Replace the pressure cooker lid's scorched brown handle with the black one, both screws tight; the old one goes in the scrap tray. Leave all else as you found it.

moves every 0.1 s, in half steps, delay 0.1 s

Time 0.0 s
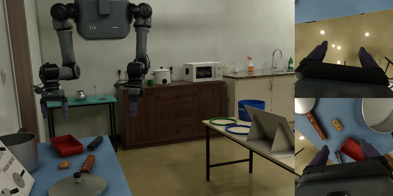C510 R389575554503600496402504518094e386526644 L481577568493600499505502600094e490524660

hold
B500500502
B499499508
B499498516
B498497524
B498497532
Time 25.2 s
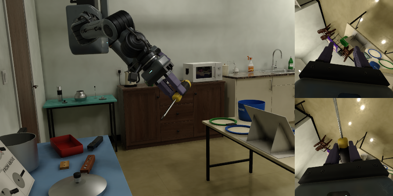C510 R526539461564576493443554562031e439479526 L531522649575560471481560578060e477529746

R526526564501480494500e476512498
R530530579502478492500e474512496
R538536606504472493500e475514500
R548546641504464491500e485522501
R562550684507456489500e500532508
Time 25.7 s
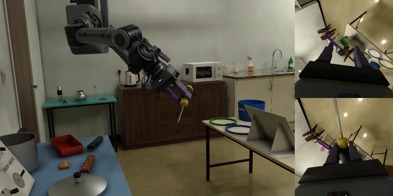C510 R534547482568573508434556550031e431482525 L531522649575560471481560578060e478528746

R571548723509450488500e521544515
R572534727509450488500e540550522
R562520702509456490500e549546526
R550508677508462494500e553538527
R541502662508464494500e557530528
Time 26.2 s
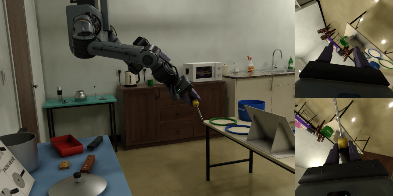C510 R552558537564564542424560523031e438494530 L531522649575560471481560578060e478528746

R532498656507464496500e558524531
R526494648507466496500e558520531
R519490641507466496500e558516533
R512486630507468498500e558510533
R507482623507470498500e554504532
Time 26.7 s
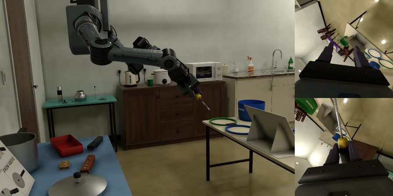C510 R561557580548558566423563501031e454500538 L531522649575560471481560578060e478529745

R503480616507470498500e554502534
R499480607506472499500e554498534
R497478596506472499500e549496535
R495478589504474499500e546494532
R492478583504476499500e542492531
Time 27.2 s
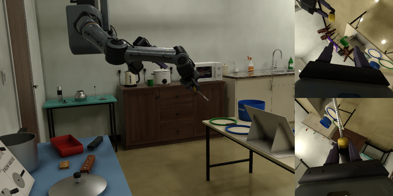C510 R562552611529553580426565484031e468501547 L531522649575560471481560578060e478528746

R490478574504478501500e538488530
R490480566504480501500
R490482557504482501500
R488484551504484501500
R490486541502488500500
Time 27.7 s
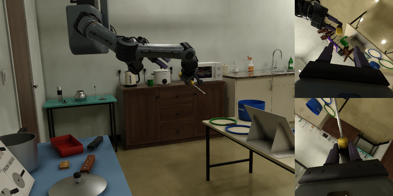C510 R559547631511550586430566471031e479498555 L531522649575560471481560578060e478529746

R492488533502490500500
R493490527502490500500
R495492519502492500500
R497496512
hold
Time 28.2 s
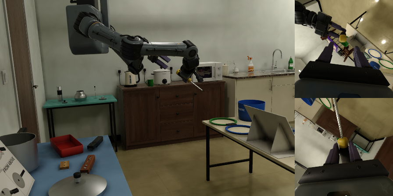C510 R557544640503548588433566466031e483497560 L531522649575560471481560578060e477529746

hold
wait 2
B500500496
B500501490
B501502484
B501502478
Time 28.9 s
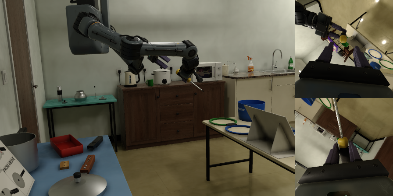C510 R557543638504548588433566467031e482497560 L530522648574560470483560578060e478529745

B501502472
B502503466
B502504461
B502504455
B502505450
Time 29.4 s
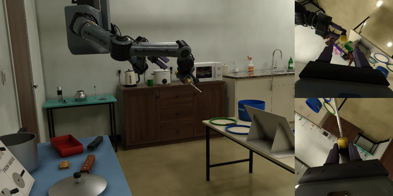C510 R553543624514548587429566475031e470497554 L528522636570560462492560579060e488529738

B503505445
B503505440
B503506436
B503506432
B504506429
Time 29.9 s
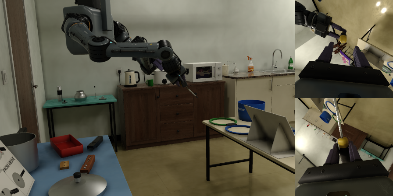C510 R542543597532548582425566491031e445497547 L520522614560560448509560579060e503528723

B504507426
B504507423
B504507420
R500500500 B504507418
B504507418
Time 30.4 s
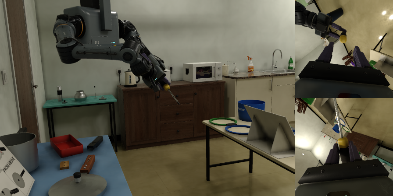C510 R518543567554548569426566512031e411497547 L502522590543560433531560574060e517528699

B504508417
B504508416
B504507416
B504507417
B504508418
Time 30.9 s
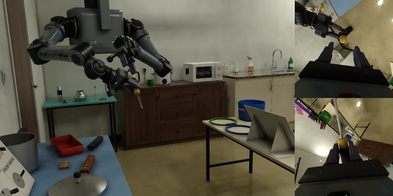C510 R483543543573548548434566535031e375497557 L475522570519560422553560560060e524528668

B504508419
B504507421
B504506423
B504506426
B504507430
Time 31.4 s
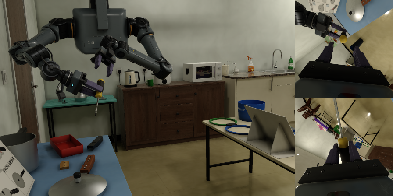C510 R444543531584548523448566554031e346497578 L445522559495560420569560541060e521528638

B503507433
B503506437
B503505441
B503504446
B502504451
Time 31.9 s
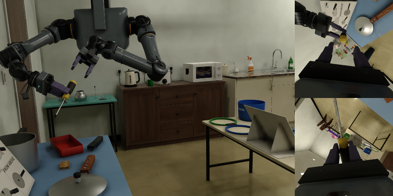C510 R411543531588548502463566565031e327497601 L418522558475560424577560522060e512528615

B502504456
B502504462
B501503468
B500502473
B499501479
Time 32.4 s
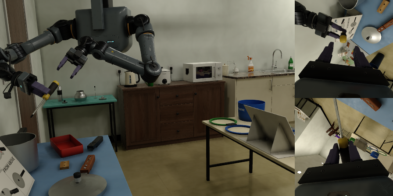C510 R390543535587548488474566570031e319497618 L402522560463560429579560510060e504528602

B499501486
B500500492
hold
hold
hold
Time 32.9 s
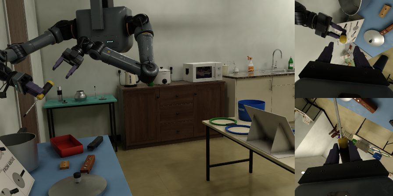C510 R384543538586548483477566572031e317497623 L396522562460560431580560506060e500529599

L496508491500500500488
L487518476
L477534457502502500500
L468546445
L467550443502502499500
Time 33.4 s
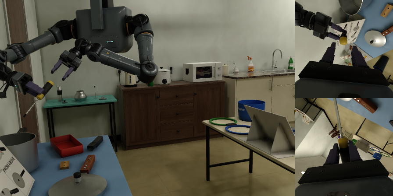C510 R384543538586548483477566572031e317497623 L394526557459560431580560506048e499529599

L472544446
L477536459502500500500
L483528469
L488518483
L494508490500500500460
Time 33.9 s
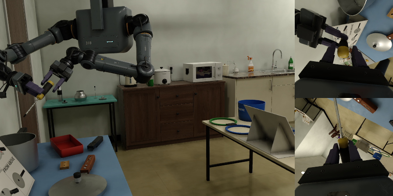C510 R384543538586548483477566572031e317497623 L386537545459562433580560507048e494528598

L499504496500500500460
L500502500500500500460
hold
hold
L500500500500500500463
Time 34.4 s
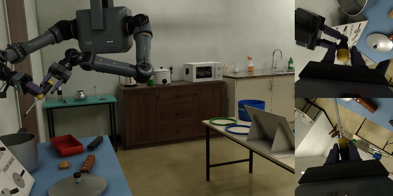C510 R384543538586548484477566572031e317497623 L385539543459562433580560507037e494528598

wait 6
R498498500500500500525
hold
hold
hold
hold
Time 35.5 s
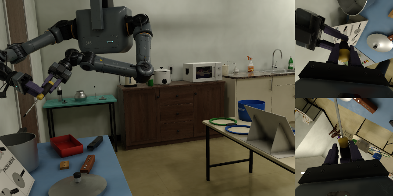C510 R384543538586548483477566571043e317497623 L386539543459562433580560507029e494528598

hold
hold
hold
R496498501 L509504498
R485492503 L526512494
R478488505 L542522490497506495500
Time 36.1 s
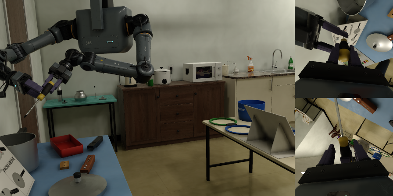C510 R383543538586548483477566572056e316497623 L387540543459562433580560507029e494528598

R476486506 L548528487496514485500
R481488504 L547532483493526468500e520512519
L538530478492544449500e490512514
R498500500 L533528475489558436500e467510508
L533530473489564434500e455502499
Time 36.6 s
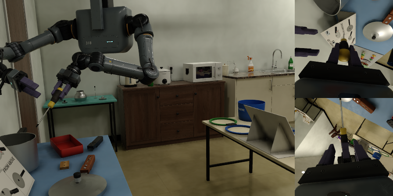C510 R378540539586548483477566572056e314495625 L399547538462570439592533480029e500531603

R504508501497498503506 L535532476491568434500e454490485
R514520503491498510500 L535530476493574437500e459476467
R529542507485494521500 L535530476496578439500e470460454
R544568515475490533500 L537530476498578442500e481448444
R558582516469488542500 L537528474499580446500e491442442
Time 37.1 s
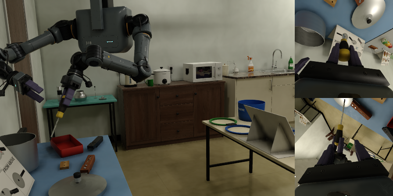C510 R383547540580557482466568565062e314496626 L408556531472586456559479422029e491527597

R561592519466486547500 L537530474502584451500e497440444
R562590517463486549500 L535528476503586455500e507422438
R562590517464486547500 L535526476504588458500e512402433
R560588515464486547500 L537526476507588463500e505392437
R562590515463486549500 L537528476510590467500e488394448
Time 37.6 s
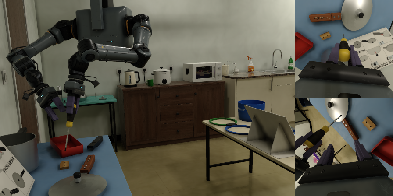C510 R400572544553579469430562535062e318503626 L418564525485596476472472408029e491506580

R562590515463486549500 L539528475513592470500e465408465
R560588515463486549500 L539526475514592475500e441430480
R560586515463486549500 L532522477515584481500e427456497
R562586517463488549500 L525518481514570485500
R560580517464488545500 L517514490511550490500
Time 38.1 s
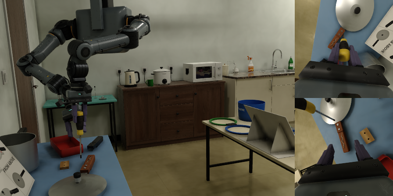C510 R417596548521581446405529507062e334514622 L427572518497600497409496459029e479485572

R552572515467488541500 L510506494503524497500
R539552507474490533500 L505502497500508498500
R526530502485494519500
R506514499494498509500
R500504500497500503500
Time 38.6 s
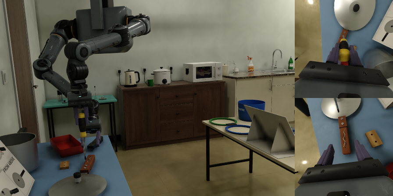C510 R428611551504571430400501496062e356519616 L429573517500600500403500475029e468483574

hold
R502500499
hold
hold
hold
Le503510503
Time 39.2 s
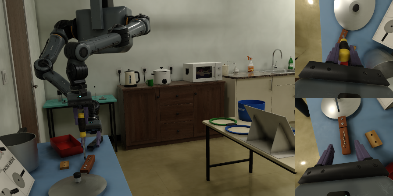C510 R428611551503571429400500496062e357519616 L429573517500600500403500475029e468483574

hold
Le503514503
hold
Le505516503
Le512520503
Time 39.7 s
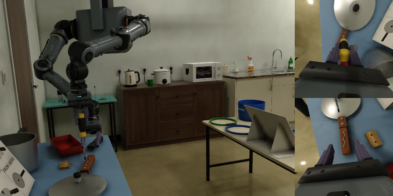C510 R428611551503571429400500496062e357519615 L429573517500600500403500475029e468485575

Le514522503
Le514522503
Le513526505
Le513530507
Le510532511
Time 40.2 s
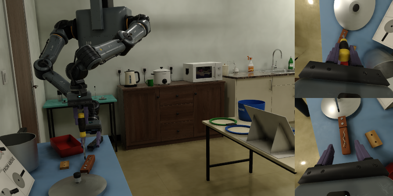C510 R428611551503571429400500496062e357519615 L429573517500600500403500475029e471491576

Le507532512
L498500500e504536515
Le502540519
Le499540522
Le496542526
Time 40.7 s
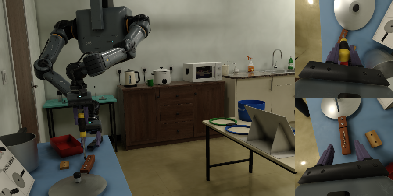C510 R428611551503571429400500496062e357519615 L429573517500600500403500475029e473501580

Le493544529
Le491544531
Le491540531
Le491538531
Le492534531
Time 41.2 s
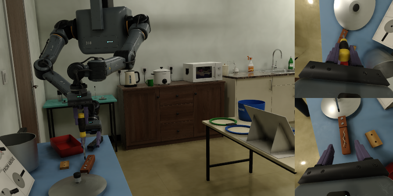C510 R428611551503571429400500496062e357519616 L429573517500600500403500475029e471512587

L500500500e494526525
hold
hold
hold
hold
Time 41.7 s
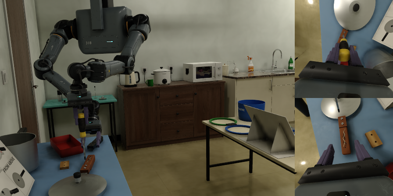C510 R428611551503571429400500496062e357519616 L429573517500600500403500475029e469517592

R499510494500500500486 L496510501
R500522484 L494520501
R500536473 L496516499
R498544465
R500540465
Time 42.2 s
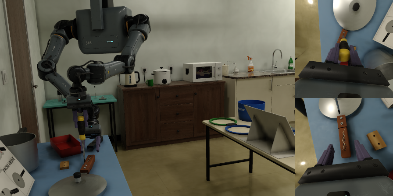C510 R428617546503571429400500496061e361521616 L428576517500600500403500475029e470517591

R500530473
R500520482 L500500502
R499514487
R500508492
R501502496500500500460
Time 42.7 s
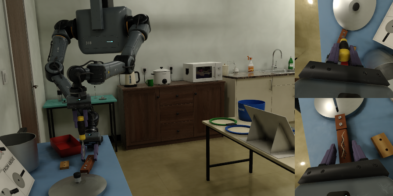C510 R427624540503571429400500496048e371523618 L428576517500600500403500475029e470517592

R500500498500500500460
R500500500500500500460
hold
hold
R500500500500500500460
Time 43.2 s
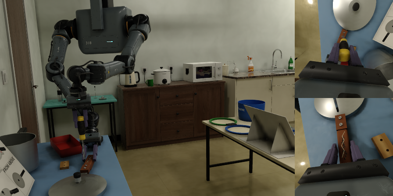C510 R428624540503571429400500496035e372524618 L428576517500600500403500475029e470517592

hold
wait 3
L499510496
L499520494
L501522496
L502520499
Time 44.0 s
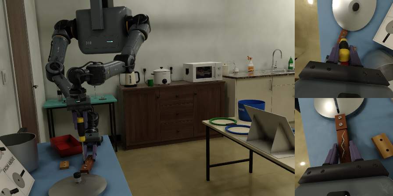C510 R428624540503571429400500496034e372524618 L428578516500600500403500475029e470516591

L500520498
L500520500
L500512500
hold
hold
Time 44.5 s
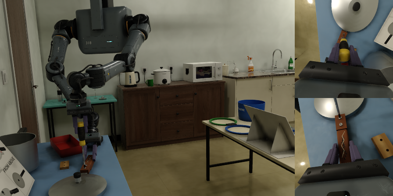C510 R428624540503571429400500496034e372524618 L428582516500600501403500475029e471514589

L501508502498450500500
L501506502498400500500
L501506502498384500500
L501506502498382501500
L501506502498380501500
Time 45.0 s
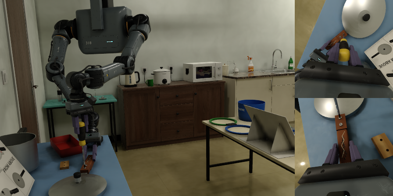C510 R428624540503571429400500496034e372524618 L428582516501600500433501426029e470518593

L500506502498380501500
L500504502498380501500
L500504502498382501500
L500504502498382501500
L498504500498380501500
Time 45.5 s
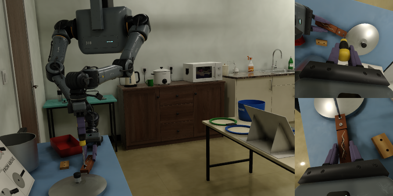C510 R428624540503571429400500496034e372524618 L429582516501600501538500407029e467522597

L498504500498380501500
L498504500498382501500
L498504500496382501500e474486498
L498504500496380501500
L499504498496380501500
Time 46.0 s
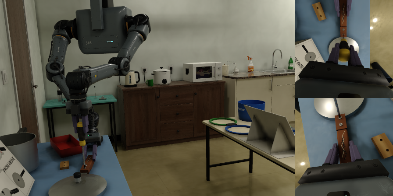C510 R428624540503571429400500496034e372524618 L428582517501600502600499494029e462518597

L500504498498382501500
R500500500500500500500 L500504498498382500500
L500504500498380500500
L498504500496380499500
L498504500498382500500
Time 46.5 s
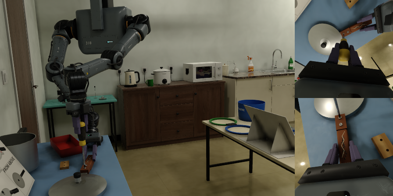C510 R428624540503571429400500496034e372524618 L428582516500600501548499588029e454509593

L500504498498382500500
L500500500498400500500
L500486500498482500500
L500474500500570500500
L498480500500610500500e511528513
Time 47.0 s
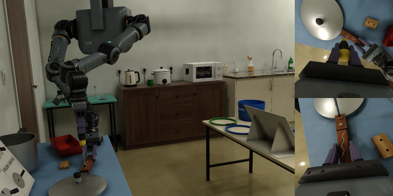C510 R428624540503571429400500496034e372524618 L428581516500600500470500595029e451502591

L500498502500618500500
L501508504500618500500
L500506500500618500500
L502502500502618500500
L502502500502618500500
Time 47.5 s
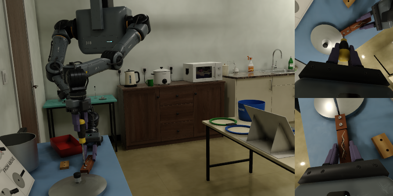C510 R428624540503571429400500496034e372524618 L428580517500600500571500570029e455511595

L502502500500616502500
L502502500500616502500
L502500499500616500500
L500500498500616500500
L500500498500616500500
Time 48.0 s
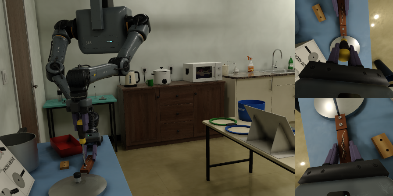C510 R428624540503571429400500496034e372524618 L428580517500600500594500466029e463520598

L500500498500616500500
L500500498500616502500
L501500496501616502500
L501500496500616500500
L499498498500616500500
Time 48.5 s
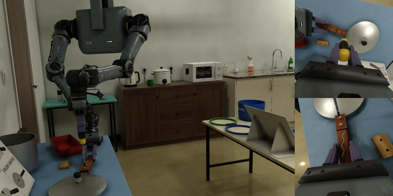C510 R428624540503571429400500496034e372524618 L429580516500600500510500401029e468522598

L498500500500618500500
L498500500500618500500
L499500498502616500500e506484483
L498500500502608500500
L498500501500568500500
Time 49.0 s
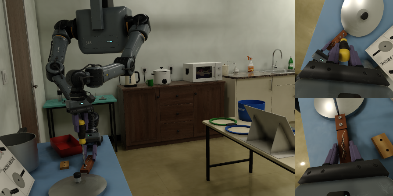C510 R428624540503571429400500496034e372524618 L428580516500600500415500448029e470519594

L500504500
L500510500
L500512500
L500508500500500500500
L500506498
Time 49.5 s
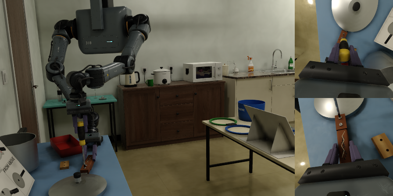C510 R428624540503571429400500496034e372524618 L428582516500600501403500475029e470517592

hold
hold
L502504500498450500500
L502504500498400500500
L502504500498382500500
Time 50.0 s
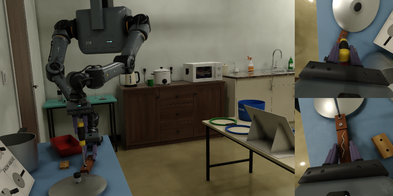C510 R428624540503571429400500496034e372524618 L428582516500600501408501462029e470518592

L502504500498380500500
L502504500498380501500
L502504500498380501500
L500504500498380501500
L500504502498380500500
